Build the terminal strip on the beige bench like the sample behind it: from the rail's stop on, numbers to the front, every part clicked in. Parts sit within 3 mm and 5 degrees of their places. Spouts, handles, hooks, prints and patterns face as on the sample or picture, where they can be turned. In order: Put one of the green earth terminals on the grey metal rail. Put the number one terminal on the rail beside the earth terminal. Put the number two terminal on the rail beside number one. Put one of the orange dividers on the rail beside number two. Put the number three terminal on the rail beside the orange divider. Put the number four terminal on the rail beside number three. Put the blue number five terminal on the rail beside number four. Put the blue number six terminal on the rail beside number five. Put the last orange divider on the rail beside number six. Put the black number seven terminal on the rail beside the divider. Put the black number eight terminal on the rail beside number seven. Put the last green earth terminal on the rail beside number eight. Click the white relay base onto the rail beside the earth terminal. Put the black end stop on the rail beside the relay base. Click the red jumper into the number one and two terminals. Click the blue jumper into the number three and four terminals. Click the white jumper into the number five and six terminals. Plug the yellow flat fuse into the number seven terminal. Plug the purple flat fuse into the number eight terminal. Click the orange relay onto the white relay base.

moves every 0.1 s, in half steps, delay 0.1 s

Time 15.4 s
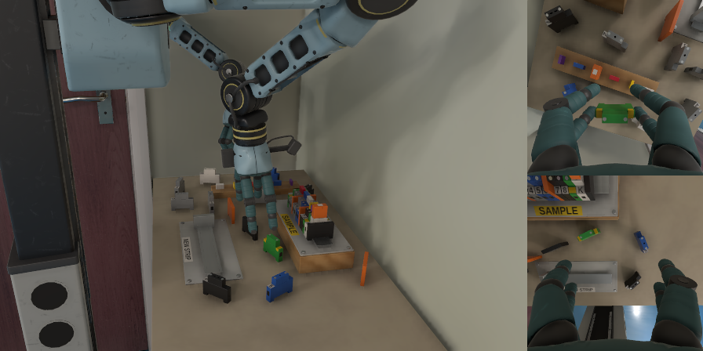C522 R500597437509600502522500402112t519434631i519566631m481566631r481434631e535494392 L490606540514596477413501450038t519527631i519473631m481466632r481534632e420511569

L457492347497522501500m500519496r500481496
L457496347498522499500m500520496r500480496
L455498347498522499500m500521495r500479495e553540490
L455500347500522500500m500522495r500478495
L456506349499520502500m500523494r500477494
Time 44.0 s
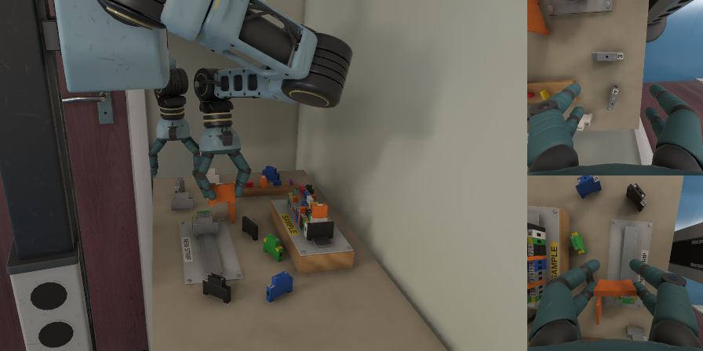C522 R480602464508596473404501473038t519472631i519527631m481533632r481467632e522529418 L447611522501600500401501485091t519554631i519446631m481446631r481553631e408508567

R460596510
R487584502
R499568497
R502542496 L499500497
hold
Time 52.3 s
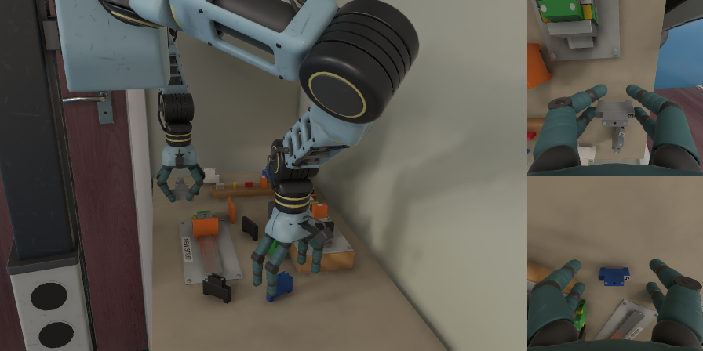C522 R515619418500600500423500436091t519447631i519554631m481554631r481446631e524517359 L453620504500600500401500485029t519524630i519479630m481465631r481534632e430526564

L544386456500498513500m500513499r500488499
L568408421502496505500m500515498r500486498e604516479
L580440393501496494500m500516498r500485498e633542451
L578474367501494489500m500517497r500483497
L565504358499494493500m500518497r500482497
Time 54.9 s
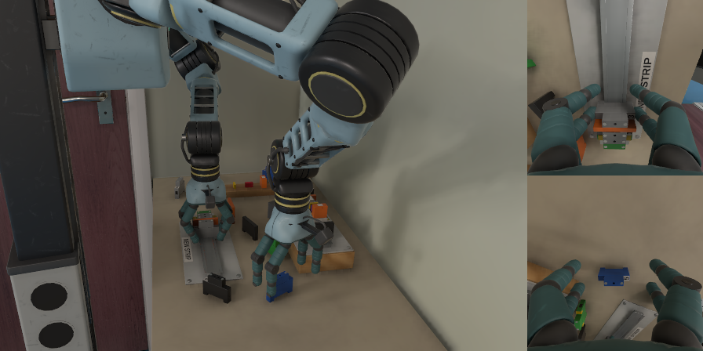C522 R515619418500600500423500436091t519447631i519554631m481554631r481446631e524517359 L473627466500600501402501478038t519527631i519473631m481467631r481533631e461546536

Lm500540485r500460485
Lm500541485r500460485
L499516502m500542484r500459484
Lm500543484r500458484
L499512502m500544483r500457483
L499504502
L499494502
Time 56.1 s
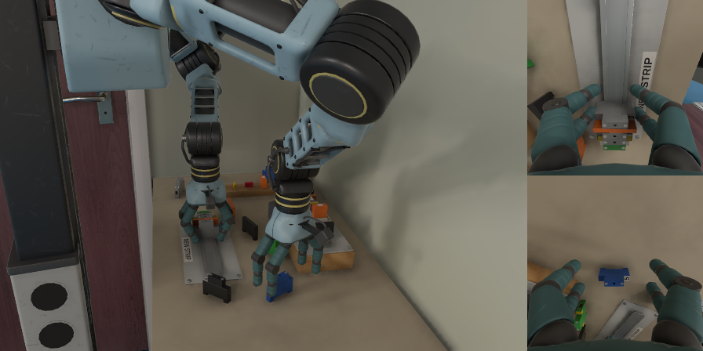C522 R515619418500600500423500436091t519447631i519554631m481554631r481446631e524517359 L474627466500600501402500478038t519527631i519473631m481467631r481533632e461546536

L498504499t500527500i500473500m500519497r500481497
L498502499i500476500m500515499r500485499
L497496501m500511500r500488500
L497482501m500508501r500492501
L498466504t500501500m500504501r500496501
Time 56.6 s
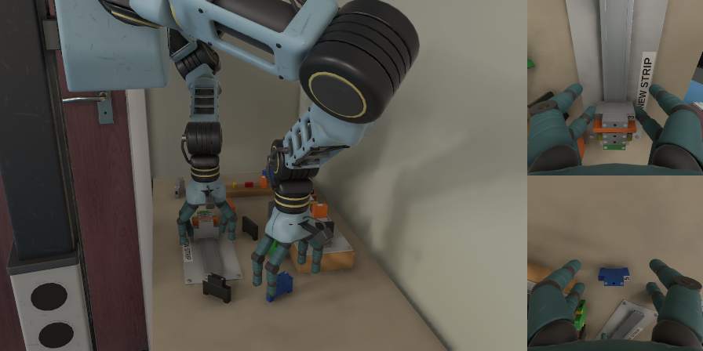C522 R515619418500600500423500436091t519447631i519554631m481554631r481446631e524517359 L474627466500600501402501478089t519554631i519448631m481466632r481534633e461546536

L493444517500494500500m500501501r500499500
L485432537500484500500m500497500r500503500
L473438576500462500500m500493500r500507500
L461454611500440500500m500490499r500512499
L455474635500422500500m500485498r500515498
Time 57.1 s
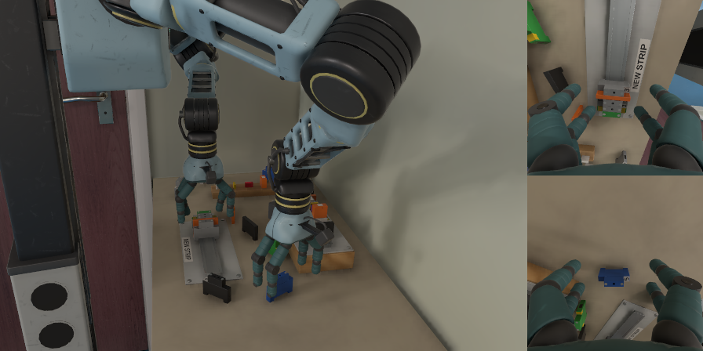C522 R515619418499600500423500436091t519447631i519554631m481554631r481446631e524517359 L471615474500600500406500465091t519554631i519446631m481462633r481538633e458541544

L451488646500414500500m500486498r500514498
L449496650502410501500
L449500650502410501500
L447502649502410501500
L445504648500414500500
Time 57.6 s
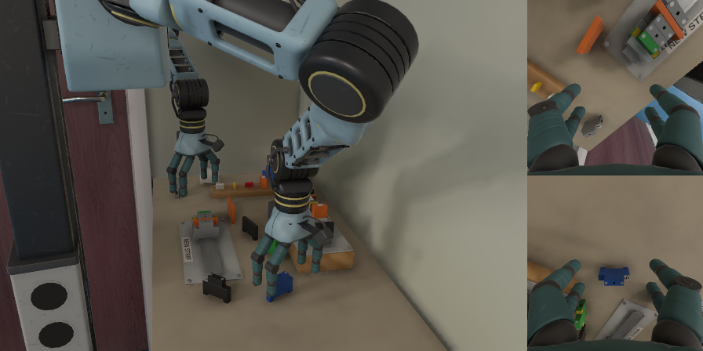C522 R515619418500600500423500436091t519447631i519554631m481554631r481446631e524517359 L461613505500600500446500416091t519554631i519446631m481447632r481553632e430526564

L449510632500430500500
L456516611502450501500
L470528572502472501500
L485534540
L495528513
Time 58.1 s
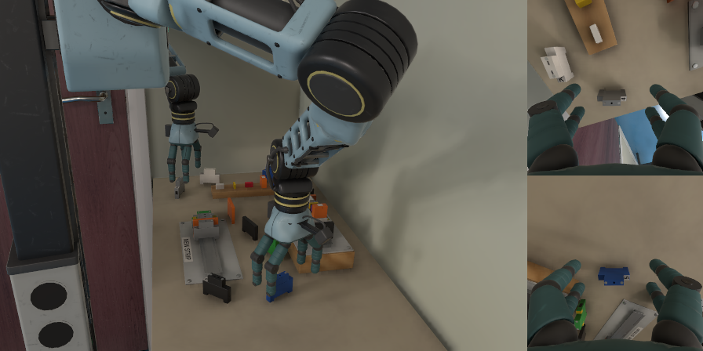C522 R515619418500600500423500436091t519447631i519554631m481554631r481446631e524517359 L452617530500600499486499401091t519554631i519446631m481447631r481553631e409510567

hold
hold
L496498498
hold
L498502499t500494500i500506500m500505500r500495500
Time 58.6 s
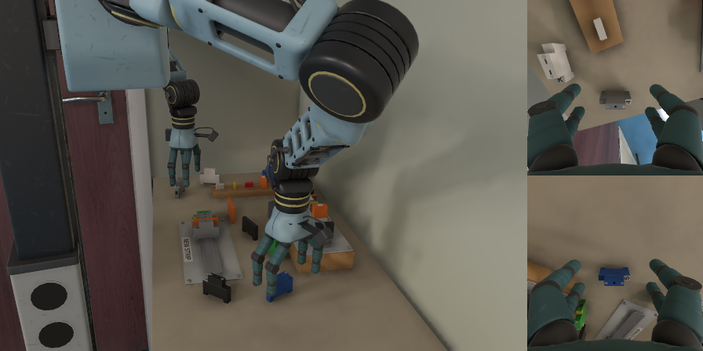C522 R515619418500600500423500436091t519447631i519554631m481554631r481446631e524517359 L452619531500600500487500401091t519554631i519446631m481447631r481553631e410512567

L499520497t500488500i500512500m500511500r500489500
L500536496501502498500t500488500i500512500
L499544497t500488500i500512500m500511500r500489500
L499538497t500488500i500512500m500511500r500489500
L499526497t500488500i500512500m500511500r500489500
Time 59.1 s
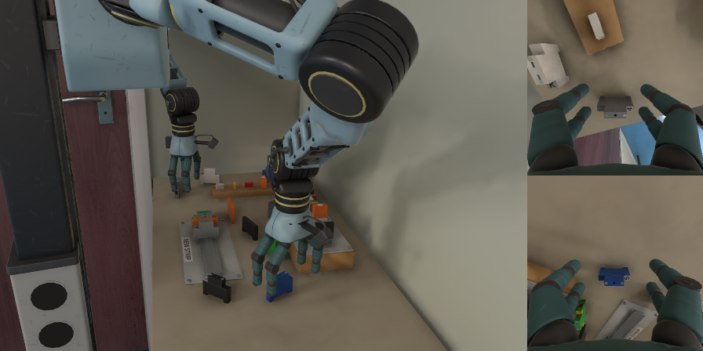C522 R515619418500600500423500436091t519447631i519554631m481554631r481446631e524517359 L452625530500600500486500401064t519540631i519459631m481458632r481542632e412515567

L498514499t500489500i500512500m500511500r500489500
L498506499t500495500i500505500m500506500r500494500
Lt500497500i500505500m500500499r500500499
Lt500496499i500506499m500508499r500492499
Lt500490497i500516496m500519496r500481496
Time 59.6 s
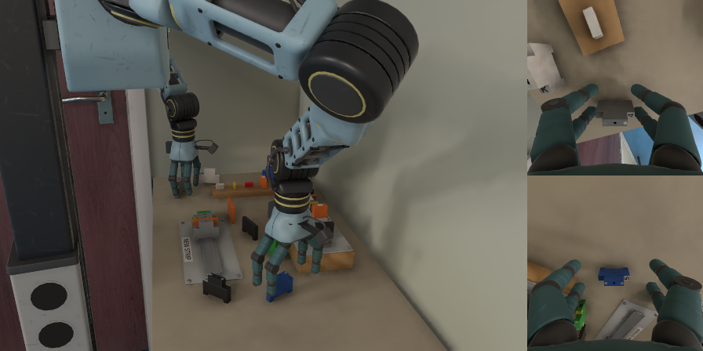C522 R515619418500600500423500436091t519447631i519554631m481554631r481446631e524517359 L452628530500600500486500401041t519528631i519471631m481465631r481535631e414517567

Lt500484495i500524492m500528493r500472493
L498498499t500489496i500518494m500525494r500475494
L498482499t500508502i500490503m500507500r500493500
L499460497m500508500r500492500
L499432497i500483505m500509500r500490500
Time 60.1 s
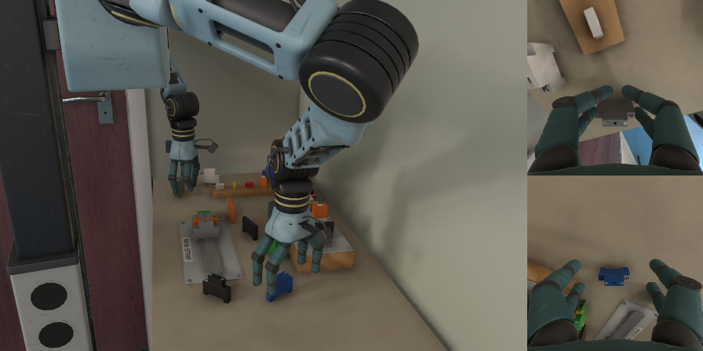C522 R515619418500600500423500436091t519447631i519554631m481554631r481446631e524517359 L452626531500600500486500401018t519520629i519485628m481466631r481534631e414517567

L503410495m500511499r500488499
L519390478500508500500m500513499r500487499
L538384455500520500500m500514498r500486498
L565404421500542500500m500515498r500485498
L583436392500560500500m500517497r500483497
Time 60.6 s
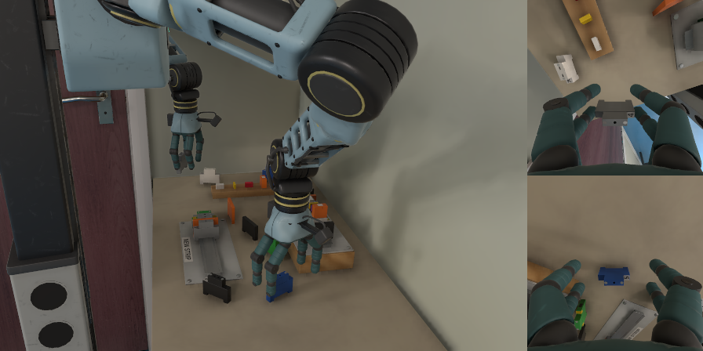C522 R515619418500600500423500436091t519447631i519554631m481554631r481446631e524517359 L456605526501600500479500402038t519527631i519473631m481466632r481534632e407508567

L590468371502576501500m500518497r500482497e648588496
L584486357500582500500m500519496r500481496
L566494347500584500500m500520496r500480496
L546496339500584500500m500521495r500479495
L524502333500582500500m500522495r500478495
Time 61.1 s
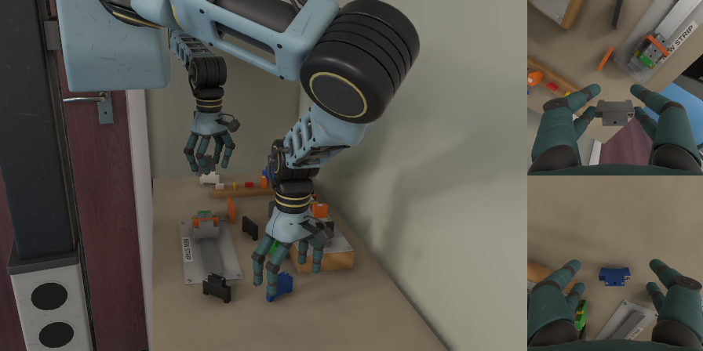C522 R516619418499600500423500436091t519447631i519554631m481554631r481446631e524517359 L473600497500600500430500429038t519528631i519473631m481466632r481534632e436524564

L508514334498580499500m500524494r500477494
L497540346498570499500m500525494r500476494
L492568366498558499500m500526493r500475493
L491590411498536499500m500527493r500474493
L493596453m500528492r500473492
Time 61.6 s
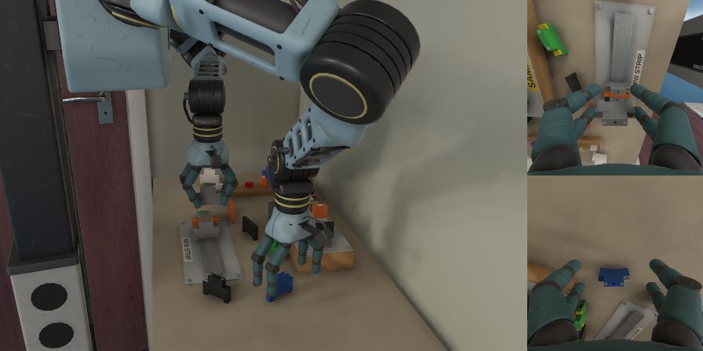C522 R515619418500600500423500436091t519447631i519554631m481554631r481446631e524517359 L475608465500600501403500475038t519528631i519473631m481466632r481533632e464539541

L494586486m500529492r500472492
L496568500m500530491r500471491
L496542503m500531490r500470491
Lm500532490r500469490
L497504501498500499500m500533489r500468489
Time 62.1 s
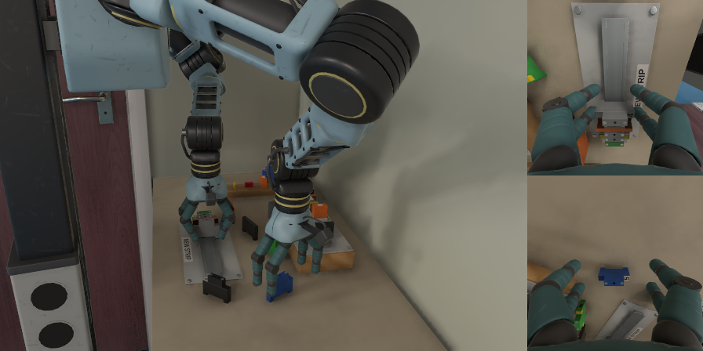C522 R515619418500600500423500436091t519447631i519554631m481554631r481446631e524517359 L474623461500600501402500479038t519528631i519473631m481466632r481533632e464546533

L497500501m500534488r500467489
Lm500535488r500466488
Lm500536487r500465488
Lm500537487r500464487
Lm500537486r500463487
L498500504m500538485r500462486
Lm500539485
Lm500540484r500461485
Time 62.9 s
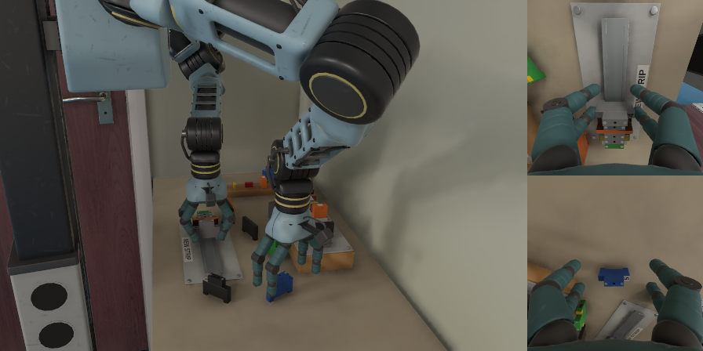C522 R515619418500600500423500436091t519447631i519554631m481554631r481446631e524517359 L474623461501600500402501479038t519528631i519473631m481467632r481533632e464546533

Lr500460484
Lm500541484r500459484
L498498499m500542483
L497500501r500458483
L496504507502500501500m500543483
L497508510r500457482
L497512510r500456482
L497514505
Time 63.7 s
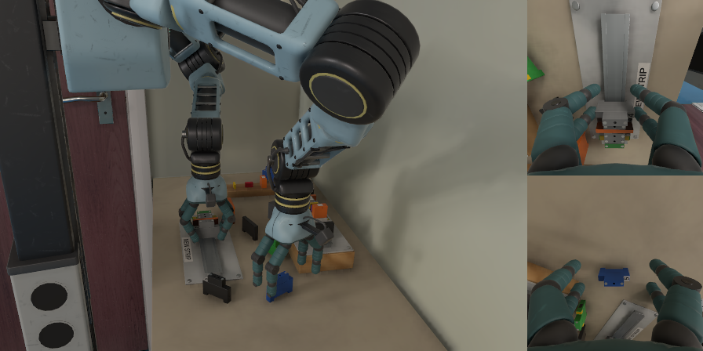C522 R515619418500600500423500436091t519447631i519554631m481554631r481446631e524517359 L474624462500600501402500479038t519528631i519473631m481467632r481533632e464546533

L496518503m500544482
L497520501
L497522501
L497524501
L498522499
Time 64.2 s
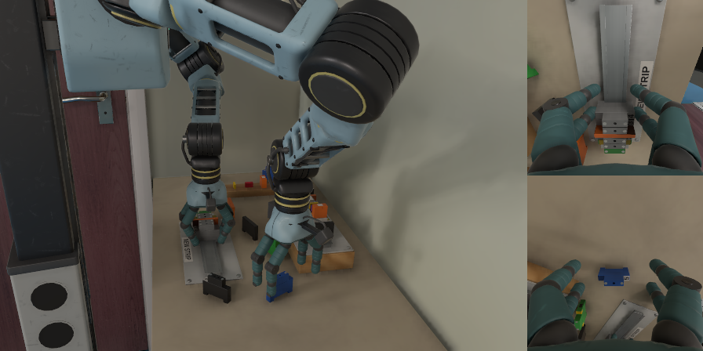C522 R515619418500600500423500436091t519447631i519554631m481554631r481446631e524517359 L474627463500600501402500479038t519528631i519473631m481467632r481533632e463546533

hold
hold
hold
L497504501
L497492501
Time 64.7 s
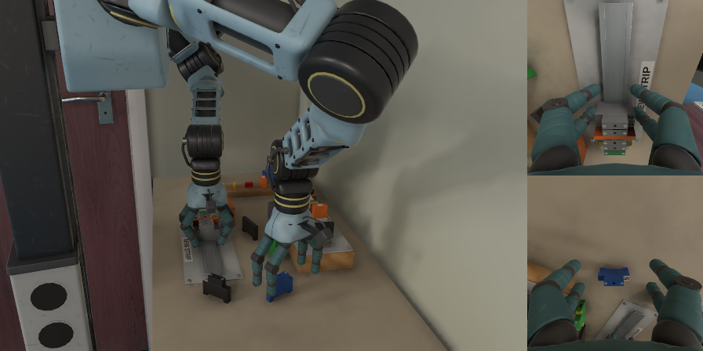C522 R515619418500600500423500436091t519447631i519554631m481554631r481446631e524517359 L474627463500600502402500479038t519528631i519473631m481467632r481533632e463546532

L497492501
L498492499
L498494499
hold
hold
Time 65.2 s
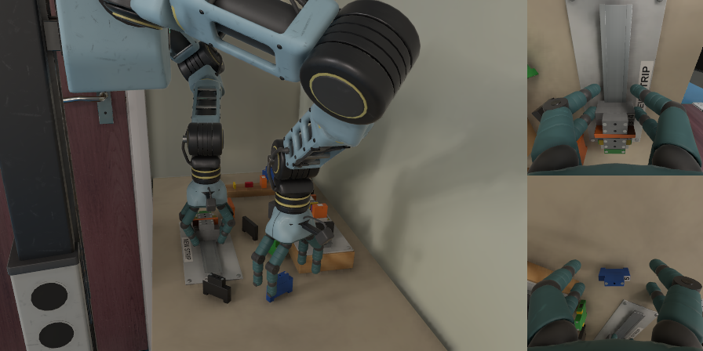C522 R515619418499600500423500436091t519447631i519554631m481554631r481446631e524517359 L474627463500600501402500479038t519528631i519473631m481467632r481533632e463546533

hold
R499520502500502500500t500511500i500488500m500488500r500512500
R499538502501504498500
R499546502t500511500i500488500m500488500r500512500
R497538501t500511500i500489500m500488500r500511500
R497526501t500511500i500488500m500488500r500512500
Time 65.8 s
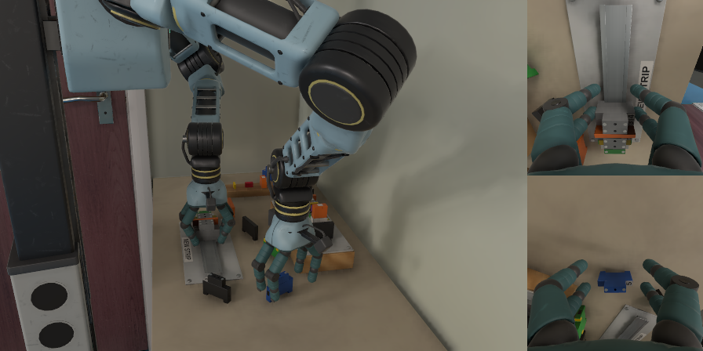C522 R516624418500600500422500437071t519457631i519544631m481544631r481457631e524520360 L474627463500600500402500479038t519528631i519473631m481467632r481533632e463546534

R498514499t500512500i500488500m500488500r500512500
R498506499t500501500i500498500m500498500r500502500
Rt500505499i500491499m500490499r500510499
Rt500512497i500480495m500477495r500523495
Rt500522493i500467488m500464488r500535488
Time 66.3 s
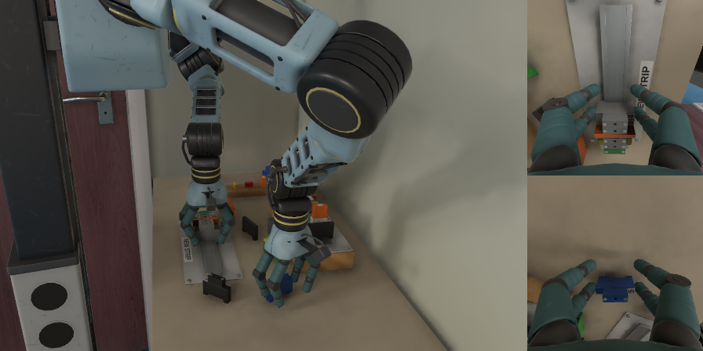C522 R515628418500600501422500437049t519467631i519533631m481535631r481465631e524522362 L474627463500600500402500479038t519528631i519473631m481467632r481533632e463546533

Rt500519494i500472489m500464488r500536488
Rt500506498i500490496m500471492r500528492 Lt500508500i500492500m500537486r500463486
Rt500487505i500521507m500493500r500507500 L498498499t500520500i500480500m500526493r500474493
Rm500492500r500508500 L498502499t500525500i500474500m500517498r500483498
Rt500488504m500490500r500509500 L498500499m500514499r500486499
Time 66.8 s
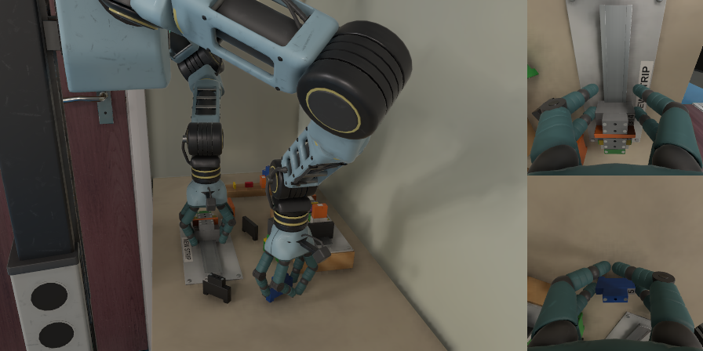C522 R515628418500600501422500437007t519484627i519507624m481534631r481466631e524522362 L474627463500600500402500479052t519535631i519467631m481467632r481533632e463546533

R498498499m500488499r500511499 L498494499m500510500r500490500
R497484501m500487499r500513499 L498480499m500506500r500493500
R494468506498502499500m500486499r500514498 L501464503m500503500r500497500
R477452522498506499500m500485498r500515498 L507444517500492500500m500499500r500501500
R457448543500510500500m500484497r500517497e510496519 L515434540500482500500m500495500r500504500
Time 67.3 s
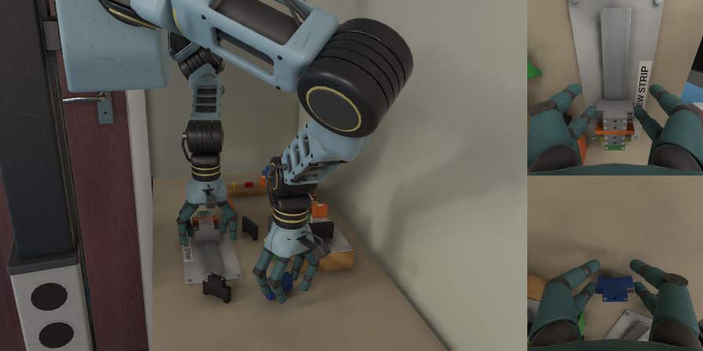C522 R515626419500600500422500437038t519473631i519527631m481534632r481466632e524521361 L474624463500600500402500479091t519553631i519447631m481465633r481535633e464545534

R429458569500520500500m500483497r500518497e516516547 L528442574500458500500m500486500r500512500
R409470589500530500500m500482496r500519496e515540574 L543458602500436500500m500482499r500517499
R393484601500538500500m500481496r500520496e506562594 L551476621502416501500m500485498r500516498
R389492606500540500500m500480495r500521495e494572604 L553488629502406501500m500490498
R387500605502542501500m500479495r500522495e481576610 L552496628500400500500
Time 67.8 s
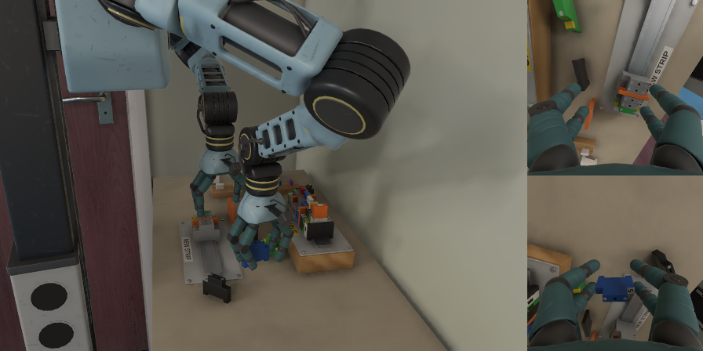C522 R501618433501600500413501451039t519473631i519527631m481534632r481466632e527526372 L481613478500600500415500448091t519554631i519446631m481451632r481548632e458538548

R390504602502540501500m500478494r500524494 L550500627500400500500
R401508592503534499500m500477494r500525494 L547500628501400498500
R418514576503524499500m500476494 L546500629503400499500
R446526550503514499500m500474493r500527493 L542500629503398499500
R471534525m500473493 L541498627503400499500
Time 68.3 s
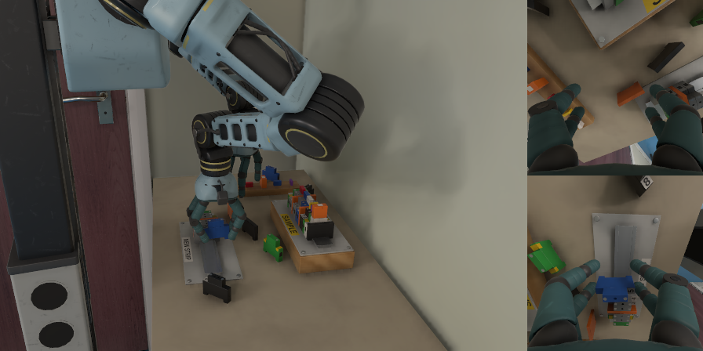C522 R479619454501600500403501476039t519473631i519528631m481534632r481466632e520541395 L493613506499600499474499403091t519554631i519446631m481447631r481553631e444531559

R489526508m500472492r500529492 L539498626503400499500
Rr500530491 L539498626501400498500
R499504497m500471492r500531491 L536500626501402498500
Rm500470491r500532490 L532504626501406498500
Rm500469490 L529508615502426501500
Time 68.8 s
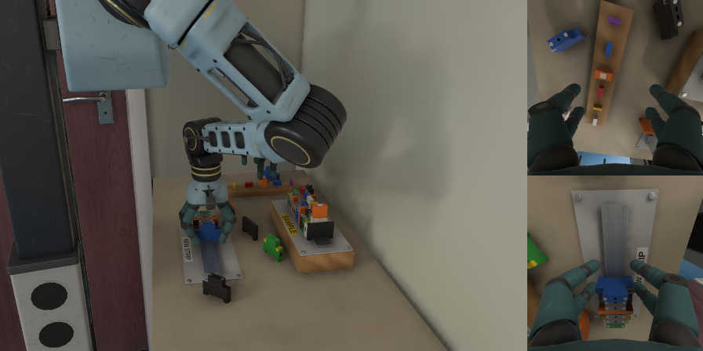C522 R475623458501600501402501479039t519473631i519528631m481533632r481467632e517545398 L502613534500600499548499412091t519554631i519446631m481446631r481553631e438527563

Rm500468490r500533489 L527516598502446501500
Rm500467489r500534488 L520526565503470499500
Rm500466489r500535488 L512532533
Rm500465488r500536487 L503526511
Rm500464488r500537487
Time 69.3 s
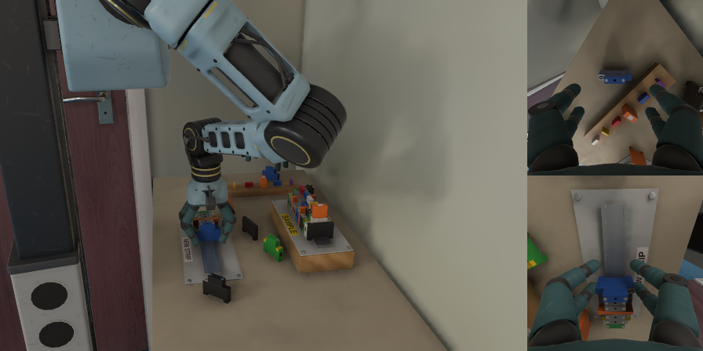C522 R475624458501600501402501479039t519473631i519528631m481533632r481467632e517545398 L507617553499600499578500437091t519554631i519446631m481446631r481553631e439528562

Rm500463487r500538486
Rm500462486 L499498497500500500500
Rm500461485r500539485 L499498497
Rr500540485
Rm500460484r500541484
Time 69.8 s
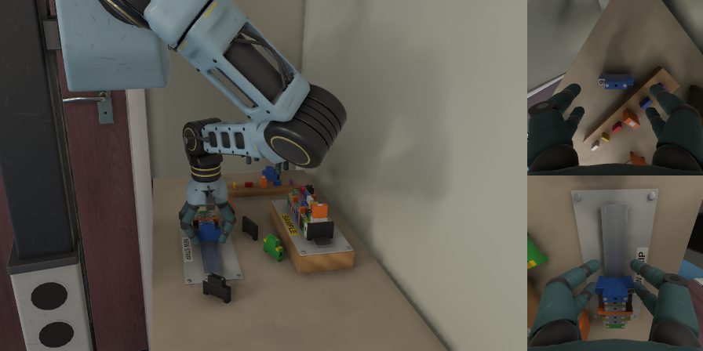C522 R475624458501600501402501479039t519473631i519528631m481533632r481467632e517545398 L507619554500600500578500438091t519554631i519446631m481446631r481553631e440529561

Rm500459484
R499498497r500542484 L498498495
Rm500458483r500542483 L499496493
Rm500457483r500543483
hold
hold
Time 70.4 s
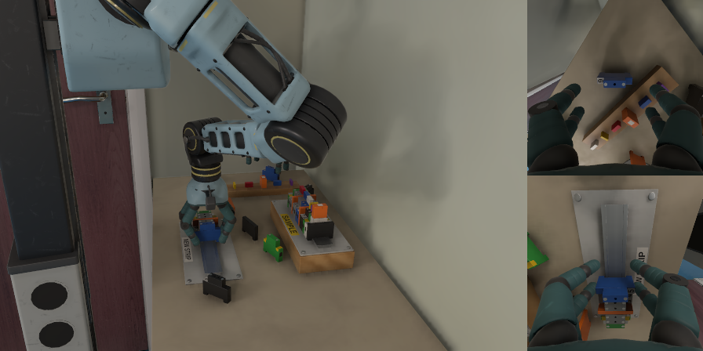C522 R475623458501600501402501479039t519473631i519528631m481533632r481467632e517545398 L507619554500600500578500438091t519554631i519446631m481446631r481553631e440529561

R499502502499500502500 L498502499t500493500i500506500m500506500r500494500
R497506505 L498504499t500487500i500512500m500512500r500488500
R497510505 L498506499t500487500i500512500m500512500r500488500
R498512504 L501508498t500488500i500512500m500512500r500488500
R499516502 L499512497t500488500i500512500m500512500r500488500
R498518499 L499514497t500488500i500512500m500512500r500488500
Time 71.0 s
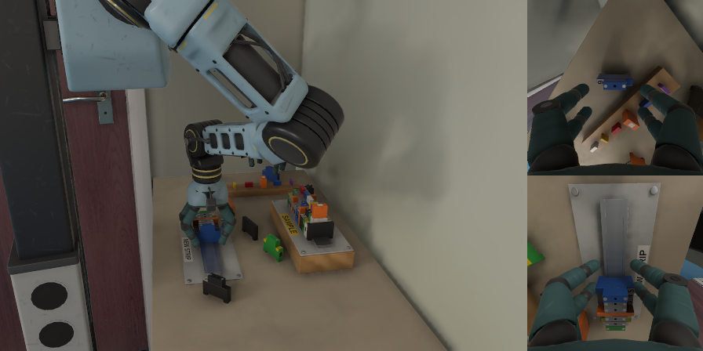C522 R475625459500600500402500479039t519473631i519528631m481533632r481467632e516546399 L508620554500600500578500438063t519539631i519459631m481459631r481541631e440529561

R499522497 L499514497t500488500i500512500m500512500r500488500
R500524496 L499510497t500488500i500512500m500512500r500488500
R500524496 L499506497t500488500i500512500m500512500r500488500
Rm500457483 Lt500489500i500512500m500512500r500488500
Lt500495500i500511500m500511500r500489500
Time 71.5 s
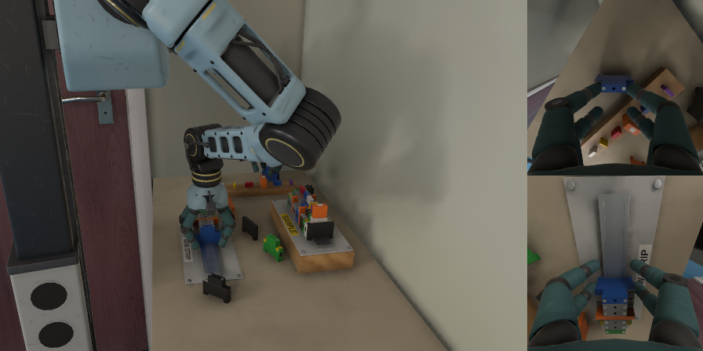C522 R475627460500600502402500479039t519473631i519528631m481533631r481467632e515546399 L507623554500600500578500438030t519521631i519475631m481476631r481524631e441531560

Lt500493497i500513496m500510496r500490496
Lt500484493i500526489m500520490r500480490
R501516494 Lt500479490i500533483m500525486r500475486
R501504494 Lt500478490i500533483
R501494494 Li500534483m500514492r500486492
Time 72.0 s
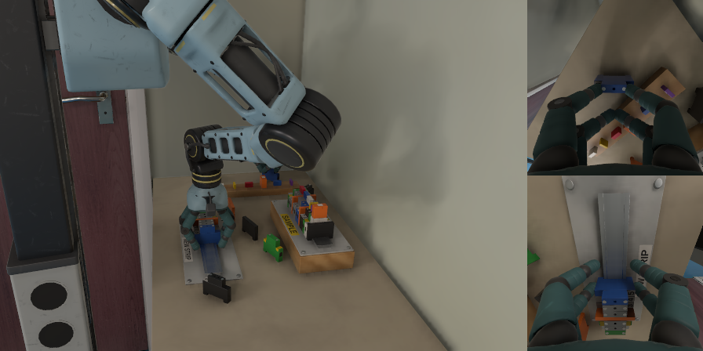C522 R475627460500600502402500479039t519473631i519528631m481533631r481467632e515546399 L507623554500600500578500438026t519519630i519477631m481494625r481505625e441531560

R500492496
hold
hold
hold
R500500496t500486500i500514500m500468489r500532489 L499482497
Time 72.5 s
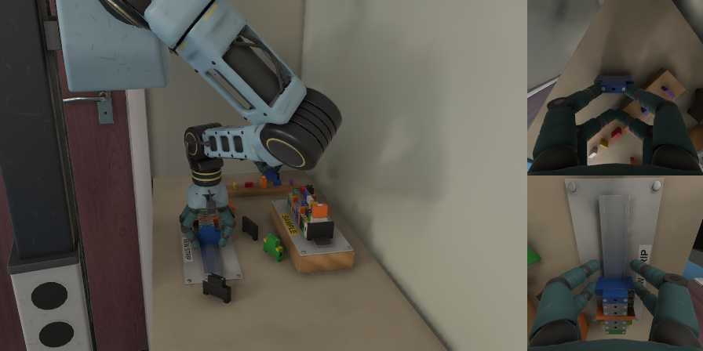C522 R475627460500600500402500479039t519473631i519528631m481533632r481467632e515546399 L507623554500600500578500438026t519519630i519477631m481495625r481505625e441531560

R500502496t500474500i500526501m500480497r500520497 L499462497
R500500496m500485499r500516499 L499434497
R500494496i500517500m500488500r500512500e506494501 L498414492
R500480496m500492500r500508500e511490501 L493394478500498500500
R501464494t500498500m500495500r500505500e516484500 L487386457500494500500
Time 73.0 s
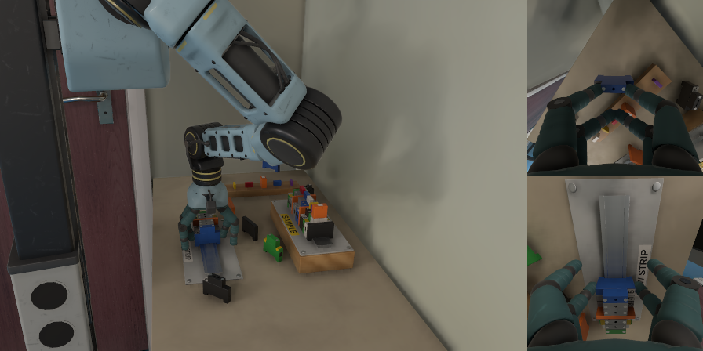C522 R475626460500600500402500479088t519447631i519552632m481534633r481466633e515546399 L507612554500600500578500438026t519519630i519477631m481495625r481505625e438527563

R504440488500492500500m500499500r500501500 L478402422500484500500
R511422479500480500500m500502500r500497500 L466430391500476500500
R524422460500456500500m500512500r500486500 L459462369499468502500
R536432446500432500500m500518499r500481499 L455482360499464502500
R544452435500412500500m500517498r500483498 L454494357499460502500
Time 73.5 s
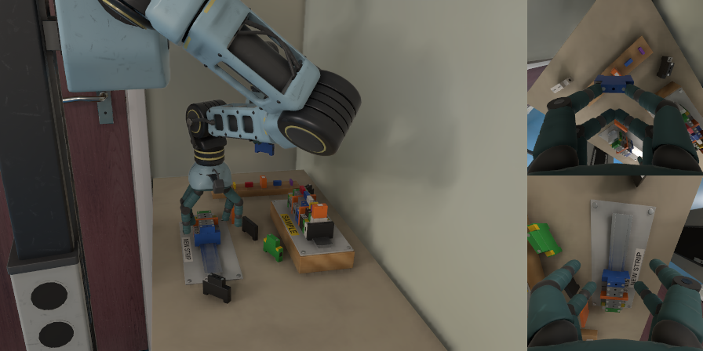C522 R477613455500600501407500464092t519446631i519554631m481539633r481461633e521540397 L502595535501600501587499450026t519519630i519477631m481495625r481505625e434521566

R547468434499404502500m500512498r500489498e545420454 L453500355499460502500
R545482433499400502500e537422456 L453500355499460502500
R543490437500400500500r500497499e529426459 L453500355497460501500
R541496436498400499500e522432459 L453500355497460501500
R540498438498400499500e517434464 L452500356498460499500
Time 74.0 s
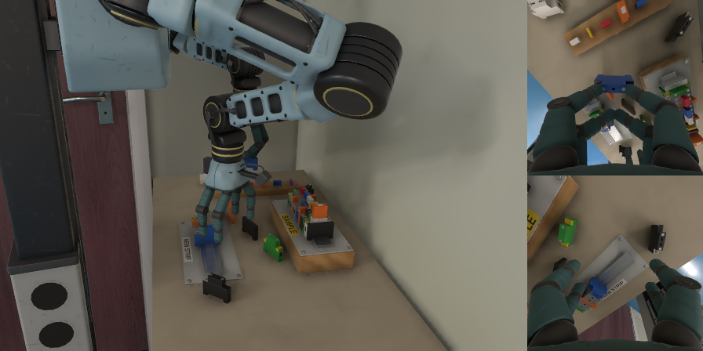C522 R487607442499600501454501411092t519446631i519554631m481553631r481447631e530524387 L492595504500600500598500478026t519519630i519477631m481495625r481505625e440530561

R536500438498400499500e507452449 L452500356500460500500
R532500440500400500500e492478425 L453500355500460500500
R530500439500402500500e478500406 L453506355499460502500e554570404
R529500438500400500500e466508398 L454518357497462501500e558554402
R527502437498400499500e463504405 L459546373497468501500e543544407
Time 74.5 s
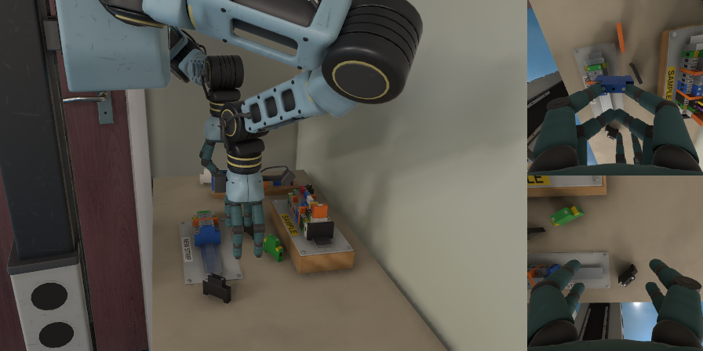C522 R495607429499600500527501404092t519446631i519554631m481553631r481446631e531515373 L482596472500600500600500508026t519519630i519477631m481495625r481505625e451545544

R524502438498402499500e458502409 L466572395498476499500
R522506437499414497500e452500413 L477592433
R522510437501430498500e449496418 L488596468
R520516447500450500500e459494437 L495584493
R515520460500468500500e470498459 L498564504
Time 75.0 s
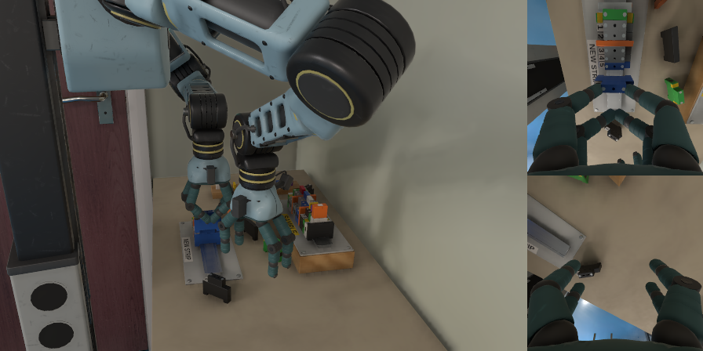C522 R501608414500600500580500440092t519446631i519554631m481553631r481446631e521516353 L476612454500600500598500521026t519519630i519477631m481495625r481505625e456554528

R508514477498484499500e482504479 L497538505
Re493502492 Li500535482
hold
R497500501500500500500
hold
hold
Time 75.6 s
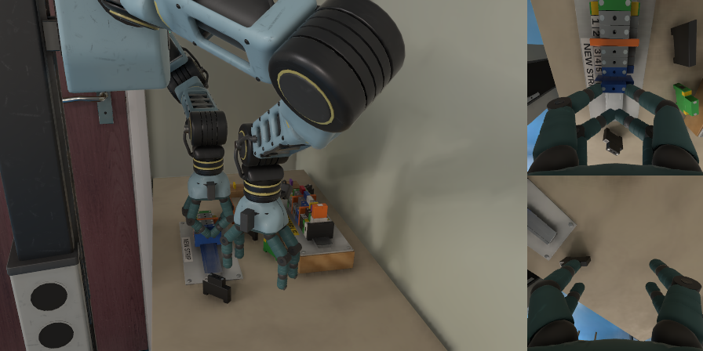C522 R503611410500600500586500448092t519446631i519554631m481553631r481446631e517515347 L476619455500600500598500521026t519519630i519477631m481495625r481505625e454555528

hold
hold
R498498504 L499500502
R497498505 L498500504
hold
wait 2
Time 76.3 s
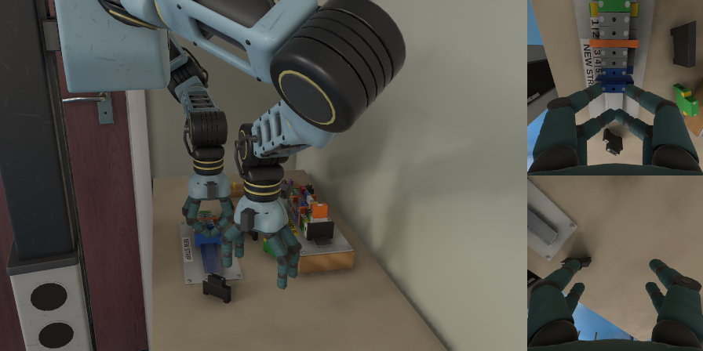C522 R503611411500600500586500448092t519446631i519554631m481553631r481446631e517516348 L476619455500600499598500521026t519519630i519477631m481495625r481505625e454555528

L498502504504500500500
L497506505
L497510505504500502500
L497512505502500501500
L498516504
L498518504
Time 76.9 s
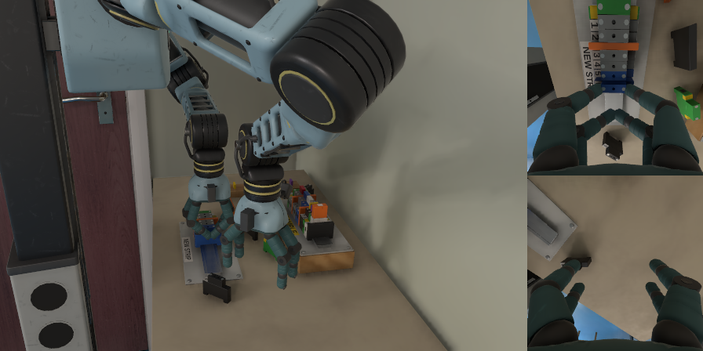C522 R503611411500600500586500448092t519446631i519554631m481553631r481446631e517516348 L476620456499600502598500521026t519519630i519477631m481495625r481505625e454555527

L497520501
L497520501
L499520502
Li500534484
hold
